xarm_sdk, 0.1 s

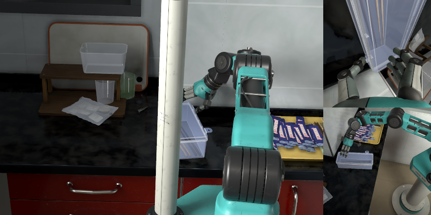R 452 559 79, -21 53 -82, -71 50 50, 48, tips 0 -31 122, 19 40 123, 0 31 123, -19 28 123. Camera -815 -529 924, 64 62 -45, 70 -71 3
arm.set_servo_cartesian([452.0, 558.7, 79.1, 148.8, 15.8, -134.3])
arm.set_gripper_position(382)
arm.move_thumb(0.0, -31.3, 121.6)
arm.move_index(19.3, 40.0, 123.0)
arm.move_middle(0.0, 31.1, 123.0)
arm.move_ring(-19.3, 28.2, 123.0)

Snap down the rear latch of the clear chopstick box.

arm.set_servo_cartesian([453.1, 552.8, 85.6, 149.4, 15.9, -134.0])
arm.set_gripper_position(476)
arm.move_thumb(0.0, -39.3, 121.6)
arm.move_index(19.3, 38.9, 123.0)
arm.move_middle(0.0, 38.1, 123.0)
arm.move_ring(-19.3, 38.4, 123.0)
